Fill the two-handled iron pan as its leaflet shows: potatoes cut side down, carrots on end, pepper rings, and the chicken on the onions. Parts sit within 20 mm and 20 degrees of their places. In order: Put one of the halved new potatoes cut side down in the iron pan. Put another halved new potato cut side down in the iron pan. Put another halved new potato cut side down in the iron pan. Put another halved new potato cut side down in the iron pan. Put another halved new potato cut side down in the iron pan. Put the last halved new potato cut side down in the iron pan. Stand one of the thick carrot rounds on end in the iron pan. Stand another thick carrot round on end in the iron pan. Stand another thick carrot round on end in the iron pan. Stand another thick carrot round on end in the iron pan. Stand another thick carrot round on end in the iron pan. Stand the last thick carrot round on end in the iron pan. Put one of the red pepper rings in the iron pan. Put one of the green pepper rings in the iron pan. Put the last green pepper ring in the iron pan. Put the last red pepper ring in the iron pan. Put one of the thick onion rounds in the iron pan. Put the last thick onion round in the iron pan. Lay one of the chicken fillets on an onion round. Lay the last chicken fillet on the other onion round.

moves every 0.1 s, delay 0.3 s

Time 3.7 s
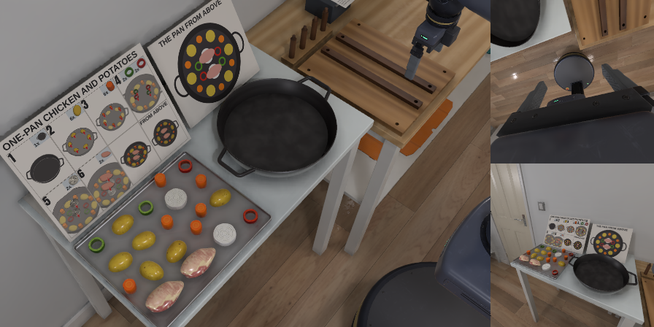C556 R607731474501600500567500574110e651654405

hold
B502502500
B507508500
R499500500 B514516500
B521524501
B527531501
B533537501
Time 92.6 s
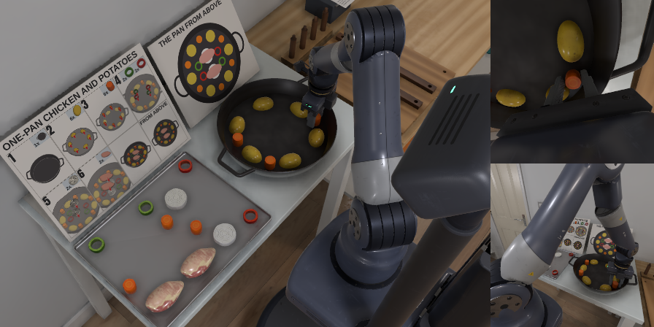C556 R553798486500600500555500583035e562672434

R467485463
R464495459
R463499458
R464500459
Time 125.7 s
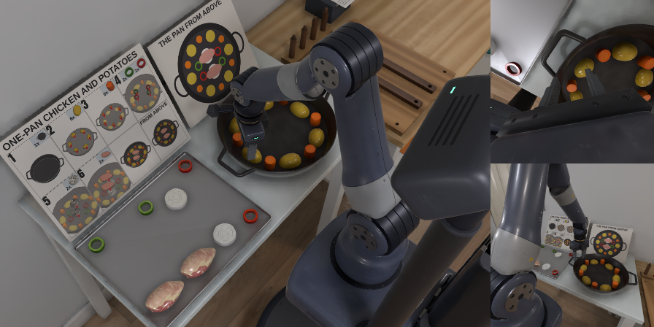C556 R506784442500600500471499596051e545660404

R503507451499498500500
R503510457500498500500
R502512471
R501512486
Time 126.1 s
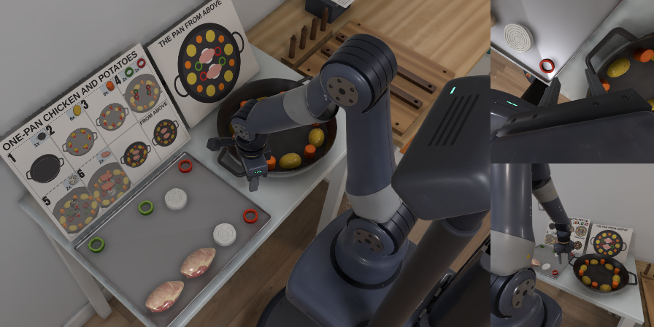C556 R507785421500600500469500595051e548657394

R500508496
hold
hold
hold
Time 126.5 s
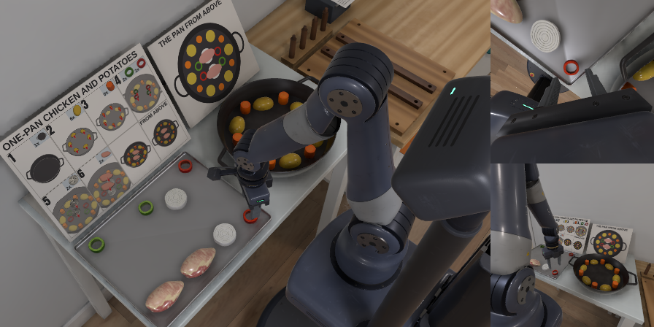C556 R508790411500600501467499595051e544657392

hold
hold
R501500501
hold
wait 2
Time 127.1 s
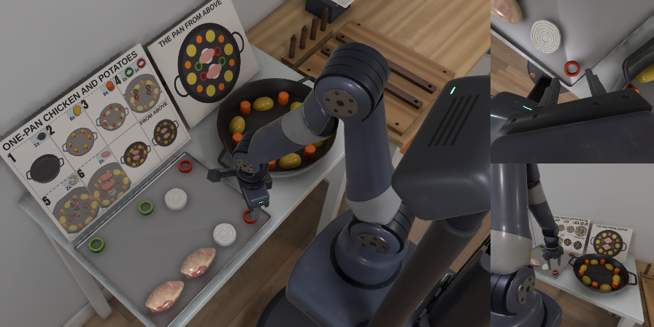C556 R508790411500600500467500595051e544658392

R500508500
R500516500
R500522500
R501524500
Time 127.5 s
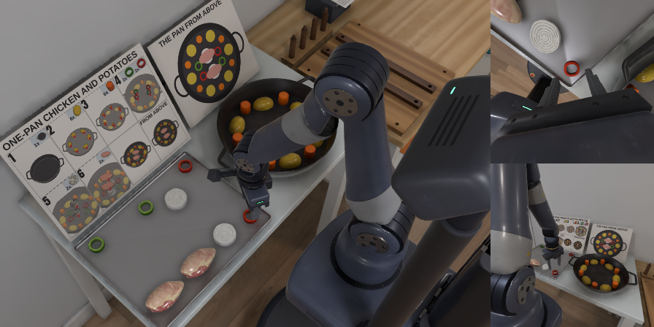C556 R508793411500600500467500595051e543658393

R501519500
R501511500
R501505500
R500501500
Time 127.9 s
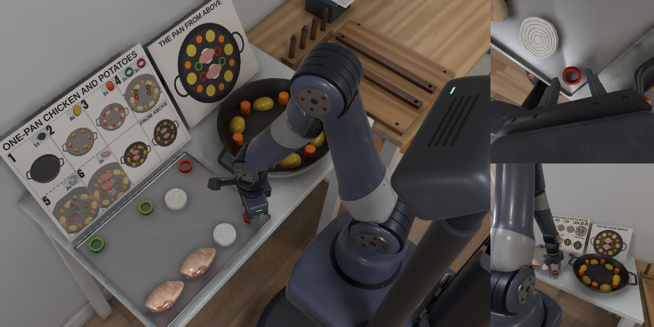C556 R508802411500600500467500595051e534663397

hold
R501499500499500500497
hold
R500500500500500500497
R500500500
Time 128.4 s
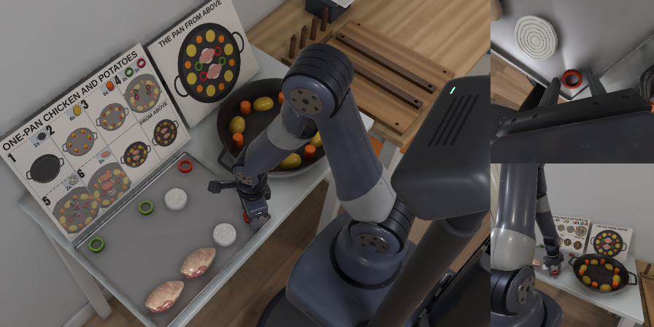C556 R508802411500600500467500595051e532664398

R501500500500499500497
hold
R501499500500500500497
hold
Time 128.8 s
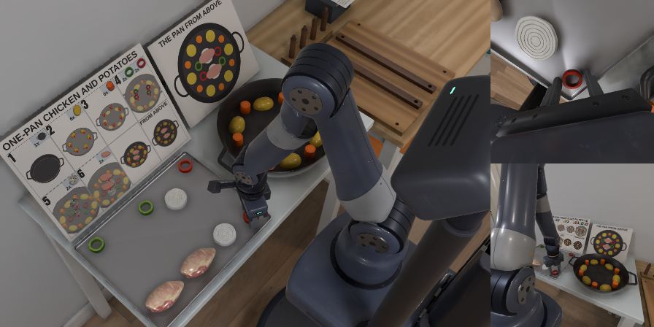C556 R508803411500600500467500594042e532664398

R501500500500500501497
hold
R501500501500500500497
hold
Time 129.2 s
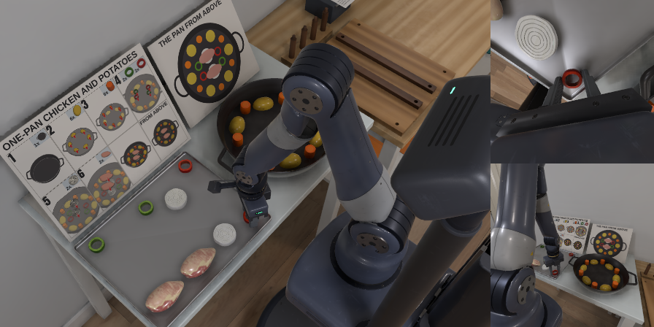C556 R508802411500600500467500594038e533664398

R500498500500500500497
R500490500500500500497
R500481500500500500497
R501472500500500500497
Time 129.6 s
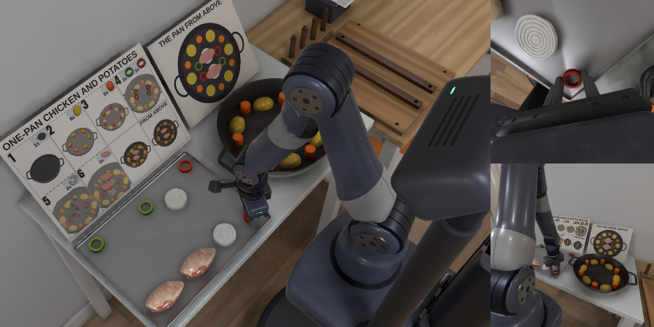C556 R508802411500600500467500594036e533664398

R501468500500500500497
R501478500500500500497
R501493500500500500497
hold
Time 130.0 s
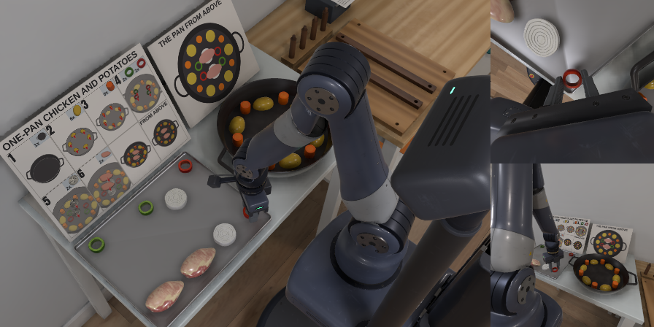C556 R508793411500600500467500594036e544658393

R501500500500500500497
R501498501
R502493505
R503487513
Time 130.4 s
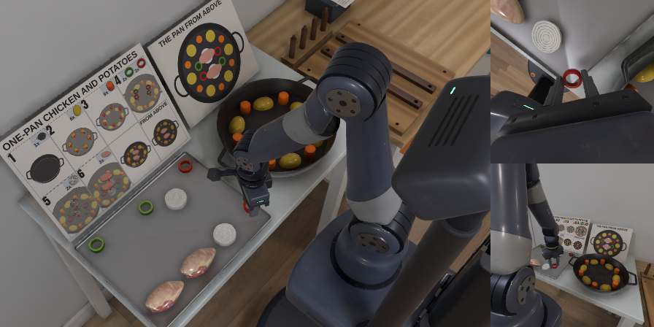C556 R508789411500600500467500594036e545657392

R507485528
R510487542
R513491549
R513495551
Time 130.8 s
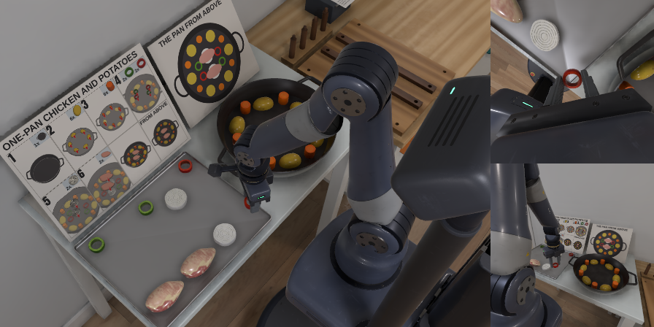C556 R509785417500600500467500594036e550656392

R513499552
R513501552
R513504551
R512510549
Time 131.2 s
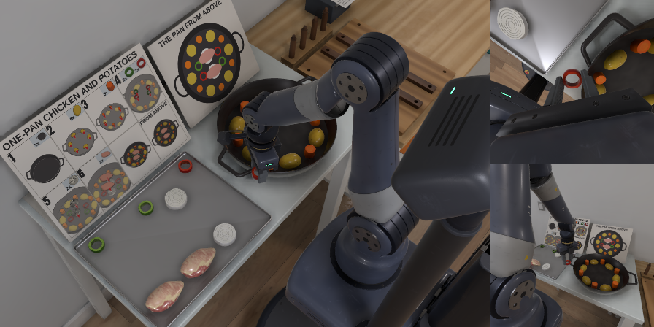C556 R515782439499600499467500594036e551657401

R510522540
R508534530
R505536516
R502532505
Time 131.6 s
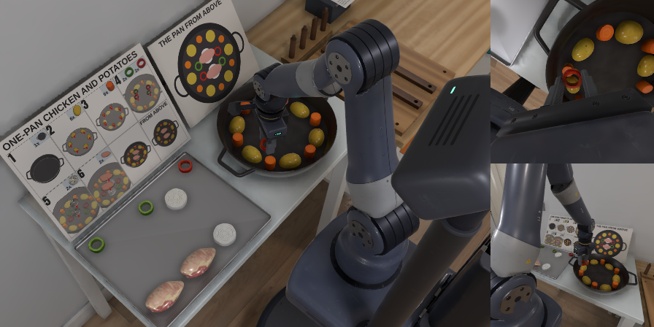C556 R519786457499600499467501594036e549663415

R500522500
R500513499501500500508
R501505499
hold
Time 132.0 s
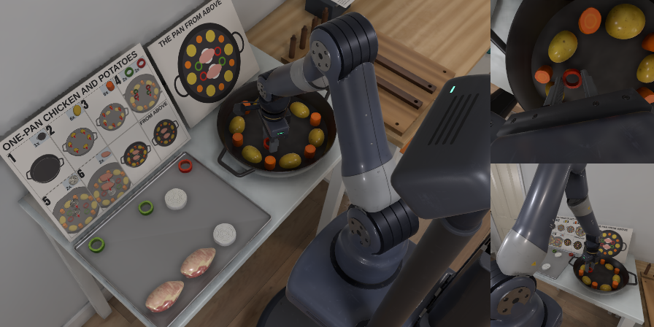C556 R521801463500600499467500594036e544670425

hold
hold
hold
hold
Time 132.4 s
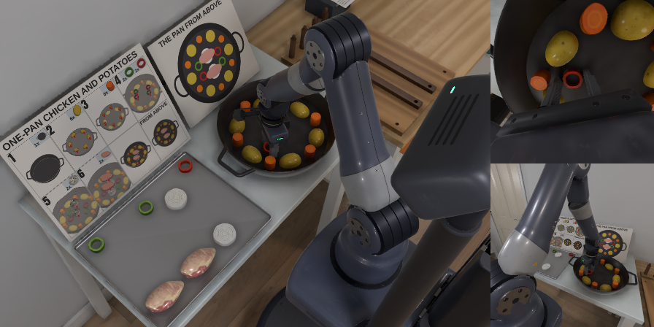C556 R521802463500600500467500594044e544671426

hold
hold
R500500499
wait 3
R501488500
R500476499
R493464494500500500500
R483459488500500500507
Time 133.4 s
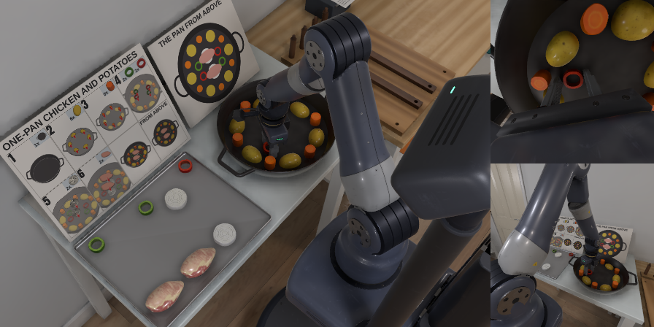C556 R521802463500600500467500594044e544670424

R469469481
R459483475
R454493472
R452498471499500500500
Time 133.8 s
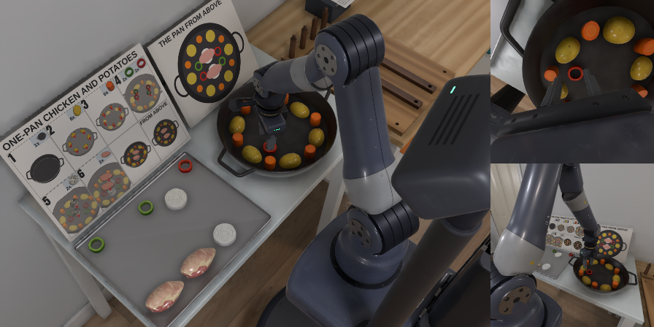C556 R515786459500600501467499594048e547663413

R452500471
R452500470
R453500470
R454500471
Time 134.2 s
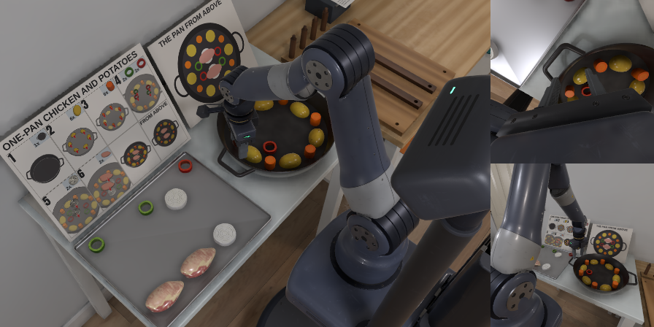C556 R495784448501600500467500594051e537664408

R454501472
R453500471
R452501471
R453502471
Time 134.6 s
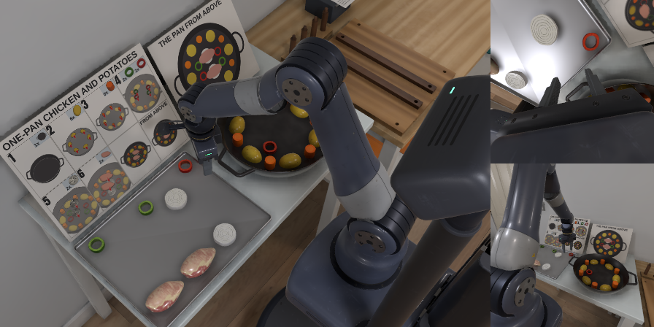C556 R471784433501600500467500595051e526669403

R457506473
R461510476
R473513484
R487512492
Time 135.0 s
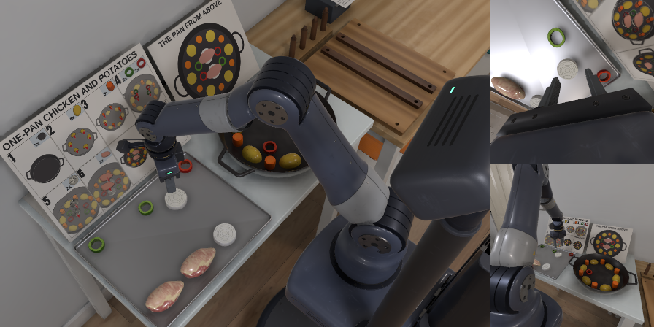C556 R450785421501600500467500595051e514676398

R497507497
hold
hold
hold
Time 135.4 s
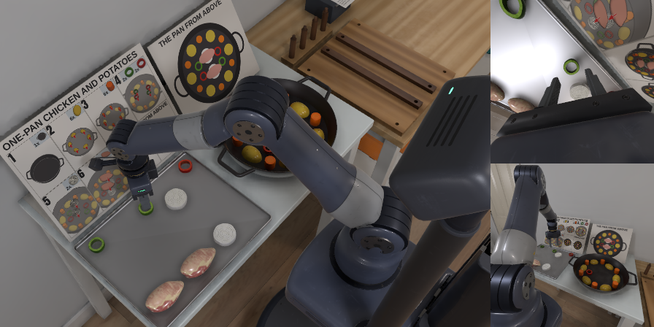C556 R442790416501600500467500595051e508682397

hold
hold
hold
R502499501
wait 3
